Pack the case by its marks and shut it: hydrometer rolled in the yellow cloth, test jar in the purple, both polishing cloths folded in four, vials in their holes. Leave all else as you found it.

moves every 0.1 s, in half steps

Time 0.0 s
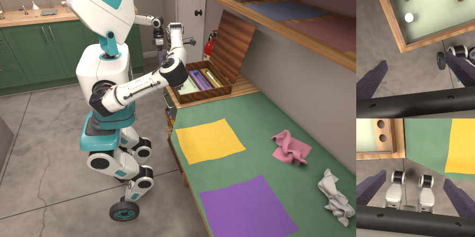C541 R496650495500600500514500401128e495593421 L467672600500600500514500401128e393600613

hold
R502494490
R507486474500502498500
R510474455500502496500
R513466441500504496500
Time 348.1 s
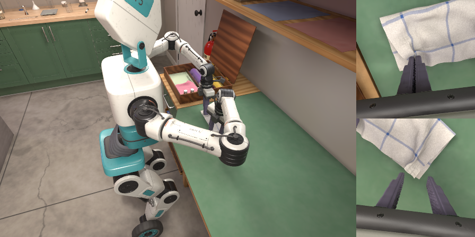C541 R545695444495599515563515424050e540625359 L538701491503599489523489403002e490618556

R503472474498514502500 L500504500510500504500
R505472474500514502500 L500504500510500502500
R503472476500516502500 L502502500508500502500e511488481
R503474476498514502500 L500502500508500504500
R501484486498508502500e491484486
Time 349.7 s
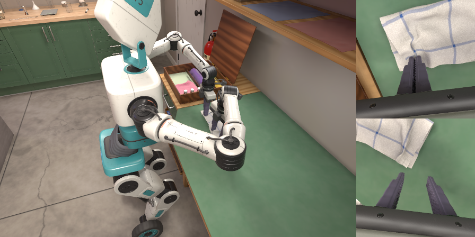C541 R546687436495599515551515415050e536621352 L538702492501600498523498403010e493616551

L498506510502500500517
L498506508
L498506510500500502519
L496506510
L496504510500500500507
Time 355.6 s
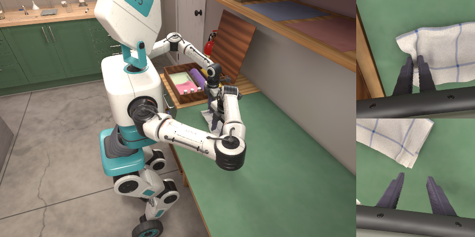C541 R546687436495599515551515415050e536621352 L546702498502600497531497405011e493618552

L500508496500500502496
L502508494
L502508494500500500495
L502508492500500500495
L502508492
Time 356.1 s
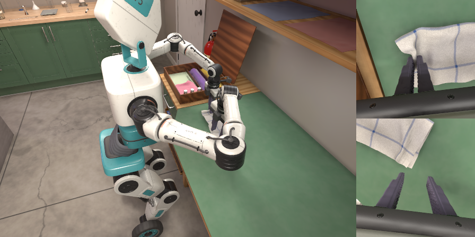C541 R546687436495599515551515415050e536621352 L546702498501600498531497405008e494618551

L502508492
hold
hold
L500508494
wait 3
L502486494500500502500
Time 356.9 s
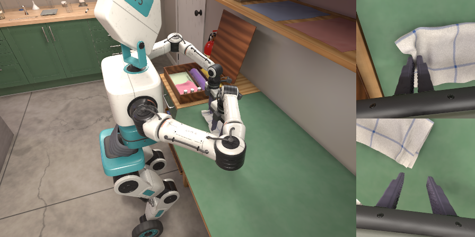C541 R546687436495599515551515415050e536621352 L547702497501600498531498405007e494618550

L502472490502500502500
L502478492
hold
hold
hold
R497492484498506500504 L500480498
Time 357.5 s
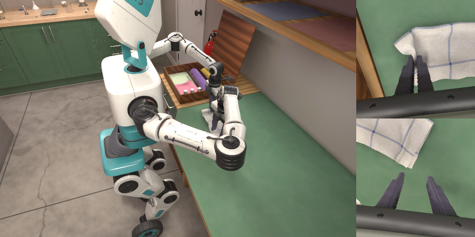C541 R546687436495599515551515415050e536621352 L547698496500600499531499405007e495616549

R492482466496510500512 L500460494
R488474451494514498500 L498440490
R485470441492518498518 L495430488
R483466433492522500500 L497420486502500500500e495456488
R481464429492522500509 L497414486e495452484
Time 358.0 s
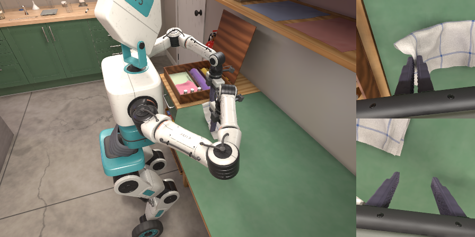C541 R542679422498599510537510408071e529619342 L546682493500600499531499405007e494608547

R483462427490522498500 L493410488e493456486
R483462429490522500506 L490412494e490458490
R483468437490520500500 L488414501500498502500
R485474445492518500504 L484416505
R490478458494512500500 L481416513
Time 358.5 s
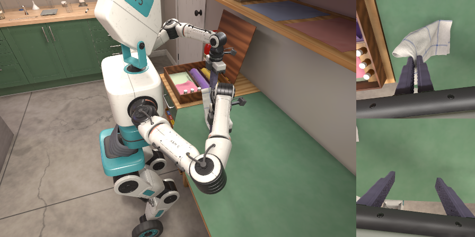C541 R538670404500600503518503402090e518619332 L543658492500600500532500405007e491597545

R493484472494508500500 L479416519500498500500
R495492486 L475418521e472460507
L475418523500498500500
R500500500500500500500 L475420527
L473426531500498502500
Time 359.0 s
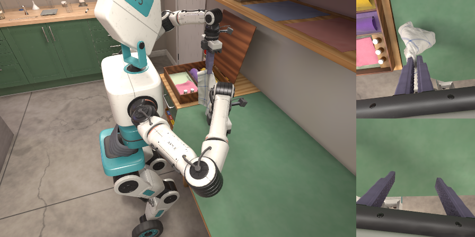C541 R537668400500600500515500401090e516619330 L537635498500600500533500406007e483587547

L472438537500498502500e462462508
L472448545e453462514
R500500500 L471460555500498500500e449470522
L469474567500496500500e449482532
L467488576e450496540
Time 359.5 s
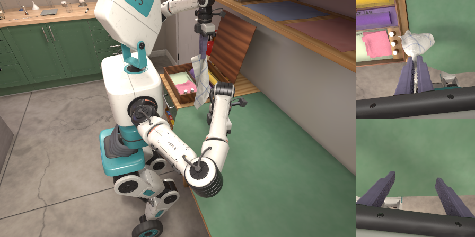C541 R537668400500600500515500401090e516619330 L529622512500600499536499407007e471579553

L468494582e446498541
L468498584502498500500e446502539
L468498584e446502535
L468498584500498502500e445504531
L468498584500498502500e449508530
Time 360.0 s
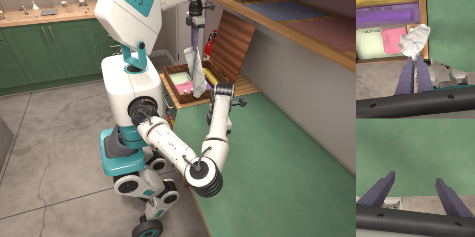C541 R537668400500600500515500401090e516619330 L520621532500600500537500407007e455580563

L468500586e449506524
L468502586502498500500e451510524
L470504583e459520526
L472508585e467524526
L472508585e469524523
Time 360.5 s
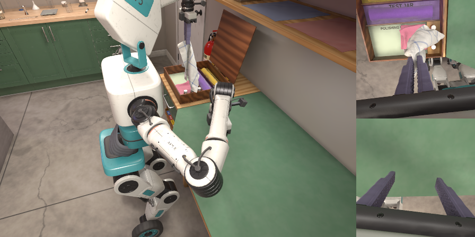C541 R537668400500600500515500401090e516619330 L511622558500600500538500408007e443585571

L472510585500498500500e471524521
L472510583
L472512583
L474514577
L475518573502498502500e480516509
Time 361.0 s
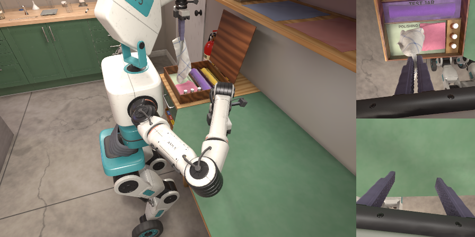C541 R537668400500600500515500401090e516619330 L503625581500600499539499408007e436592576

L475530575e480518509
L476540579e479526513
L479544569e483528513
L482538553e482524509
L488530537
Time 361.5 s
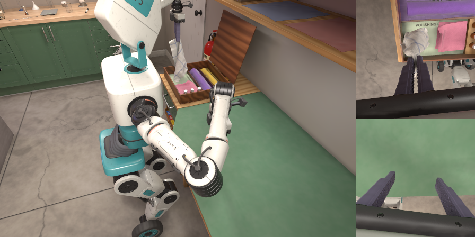C541 R537668400500600500515500401090e516619330 L497634598500600499540500408007e431598579

L493522524
L497512514
hold
hold
hold
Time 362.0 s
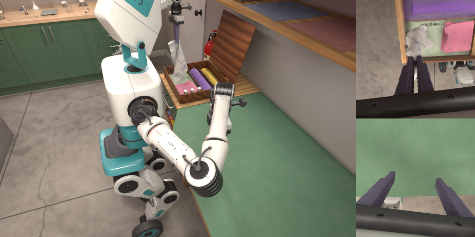C541 R537668400500600500515500401090e516619330 L495638603499600500540500408007e431599580

hold
hold
hold
hold
hold
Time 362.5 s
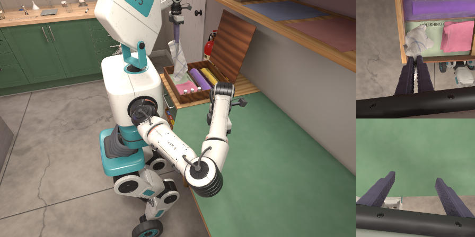C541 R537668400500600500515500401090e516619330 L495638603499600500540500408007e431599580

hold
hold
hold
hold
hold
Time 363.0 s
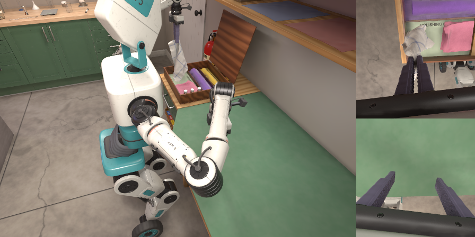C541 R537668400500600500515500401090e516619330 L495638603499600500540500408007e431599580

hold
hold
hold
hold
hold
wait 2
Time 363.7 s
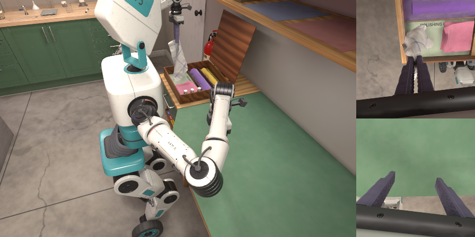C541 R537668400500600500515500401090e516619330 L495638603499600500540500408007e431599580

L500480496502502494500
L502458492503502488500
L502438490505502484500
L503426488507502480500
L505418484507502478500
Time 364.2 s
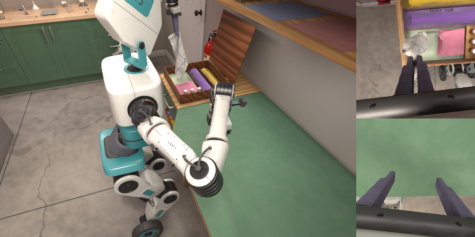C541 R537668400500600500515500401090e516619330 L496625601512599504538499408007e427598579

L507418476507504478500e482480491
L512434461505504484500e487476489
L517454443504502490500
L525474427502502496500
L528488417
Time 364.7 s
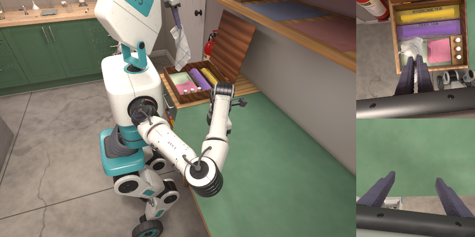C541 R537668400500600500515500401090e516619330 L501609586525596509535499406007e426592577

L530494413500502500500
L532494410500504500500e517472485
L532494408e519468481
L530492409498502500500e523468479
L530494411498504500500e527470479
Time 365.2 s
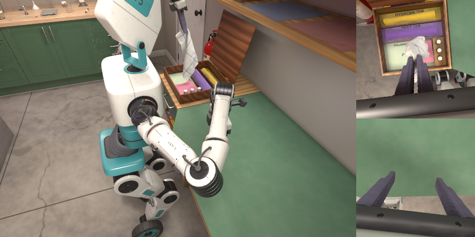C541 R537668400500600500515500401090e516619330 L509608563525597509534500406007e431585572

L530494411e531468477
L532496410e533468474
L534496410498502498500e535468470
L536500410496504498500e537472470
L536502412492504498500e537478472
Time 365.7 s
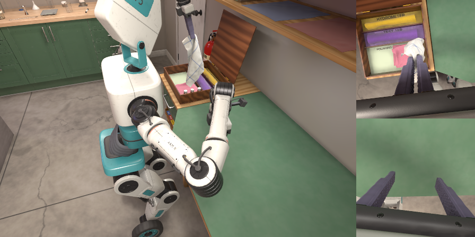C541 R537668400500600500515500401090e516619331 L518607539525596507531499405007e441576564

L538504412490504496500e537480472
L540504410490504496500e537482470
L540504410490502496500e539484468
L540504412490502496500e541486468
L538504412490504496500e538486466
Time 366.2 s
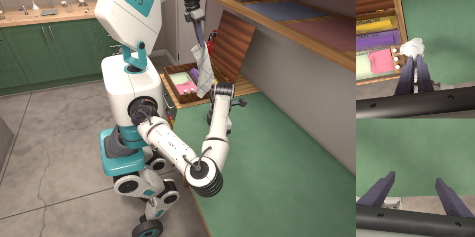C541 R537668400500600500515500401090e516619331 L530608512528596497528489405007e452570555

L538506410490504496500e538488464
L538510410490502494500e538492464
L538518414490502494500e538496466
L536526416490504496500e539500468
L536530416488504497500e539502468
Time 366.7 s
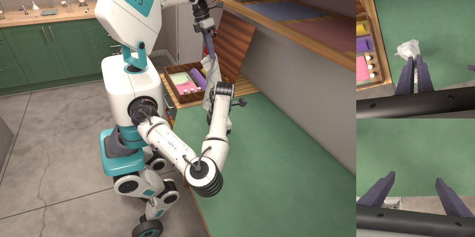C541 R537668400500600500515500401090e516619331 L540613488531594488525480405007e464568545

L534534416488502497500
L532534418490502496500
L529530427492502496500
L525524439492502496500
L520518453494502496500e519502479
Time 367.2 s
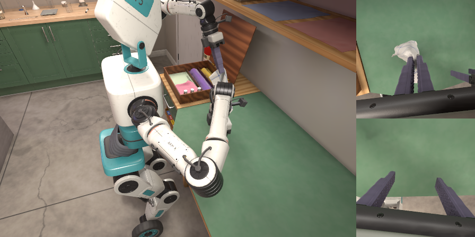C541 R537668400500600500515500401090e516619331 L548621468533592480523472407007e474570536

L515514467496502498500e511500483
L507506484
L502502496
R500500500 L500498500498500498500
hold
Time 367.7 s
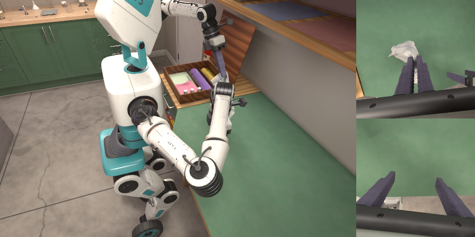C541 R537668400500600500515500401090e516619330 L550622465534592478522470407007e476570534

hold
hold
hold
hold
hold
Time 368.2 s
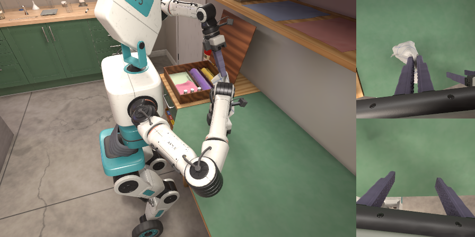C541 R537668400500600500515500401090e516619330 L550622465534592478522470407007e476570534

hold
hold
hold
hold
hold
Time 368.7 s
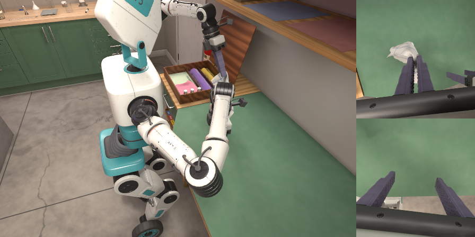C541 R537668400500600500515500401090e516619330 L550622465534592478522470407007e476570534

hold
hold
hold
hold
hold
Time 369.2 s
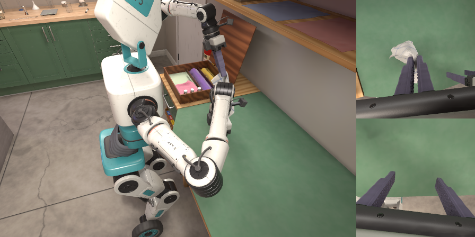C541 R537668400500600500515500401090e516619330 L550622465534592478522470407007e476570534

hold
hold
hold
hold
hold
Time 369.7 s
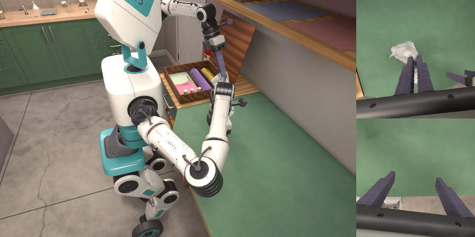C541 R537668400500600500515500401090e516619330 L550622465534592478522470407007e476570534

hold
hold
hold
hold
hold
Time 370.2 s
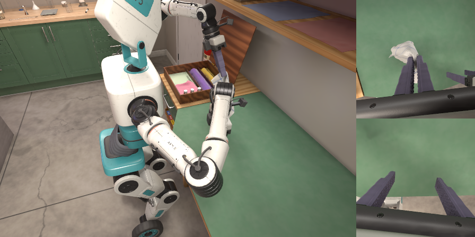C541 R537668400500600500515500401090e516619330 L550622465534592478522470407007e476570534

hold
hold
L500504502
L498516506504500504500
L495532514506498506500
L493548522506498508500
